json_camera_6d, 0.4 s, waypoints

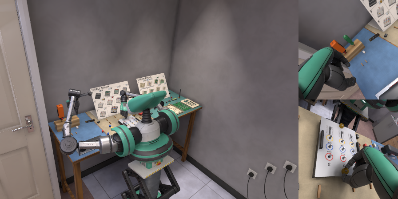R -222 162 1888, -10 89 45, 23 46 -86, 6, tips 15 31 124, 15 62 126, 6 44 74, -10 40 66, -21 39 60. L -527 87 1442, -8 89 45, 49 43 -76, 18, tips 15 -24 125, 15 -70 125, 7 -43 74, -10 -40 66, -21 -39 60. Base. Camera 1065, 8 -89 -45
{"right": {"position": [-0.222, 0.162, 1.888], "rotation": [0.967, -0.016, 0.255, 0.234, 0.459, -0.857], "gripper": 0.006, "thumb": [0.015, 0.031, 0.124], "index": [0.015, 0.062, 0.126], "middle": [0.006, 0.044, 0.074], "ring": [-0.010, 0.040, 0.066], "little": [-0.021, 0.039, 0.060]}, "left": {"position": [-0.527, 0.087, 1.442], "rotation": [0.866, -0.160, 0.474, 0.494, 0.428, -0.757], "gripper": 0.018, "thumb": [0.015, -0.024, 0.125], "index": [0.015, -0.070, 0.125], "middle": [0.007, -0.043, 0.074], "ring": [-0.010, -0.040, 0.066], "little": [-0.021, -0.039, 0.060]}, "base": [0.000, 0.000, 0.000]}

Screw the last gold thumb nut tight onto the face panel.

{"right": {"position": [-0.222, 0.163, 1.890], "rotation": [0.968, -0.018, 0.251, 0.230, 0.463, -0.856], "gripper": 0.000, "thumb": [0.016, 0.048, 0.118], "index": [0.018, 0.042, 0.119], "middle": [0.006, 0.044, 0.070], "ring": [-0.010, 0.040, 0.062], "little": [-0.020, 0.039, 0.056]}, "left": {"position": [-0.528, 0.087, 1.443], "rotation": [0.866, -0.160, 0.474, 0.494, 0.428, -0.757], "gripper": 0.018, "thumb": [0.015, -0.024, 0.125], "index": [0.015, -0.070, 0.125], "middle": [0.007, -0.044, 0.074], "ring": [-0.010, -0.041, 0.066], "little": [-0.021, -0.039, 0.060]}, "base": [0.000, 0.000, 0.000]}
